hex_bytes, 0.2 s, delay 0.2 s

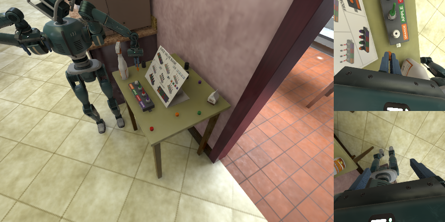R -804 547 918, 0 100 1, -94 0 -33, 110. L -227 738 1049, 2 97 -26, -100 1 -6, 6. Base. Camera 907, 1 78 62, 100 -1 0

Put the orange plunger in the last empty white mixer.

80080080080080080000090084C8A3800800800F12800800800
